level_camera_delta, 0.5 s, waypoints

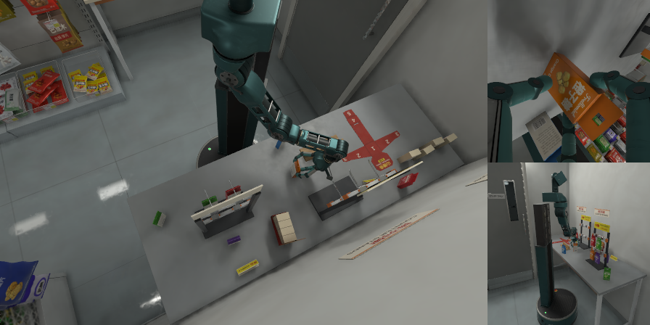R 351 1162 407, -70 71 -9, -70 -71 -9, 57, tips 0 -32 151, 34 20 152, -34 20 152. Base. Camera 1226, 6 94 35, 100 -7 0

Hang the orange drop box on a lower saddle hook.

R502452500500493500485t500500501i492496499m508496499 B500500500
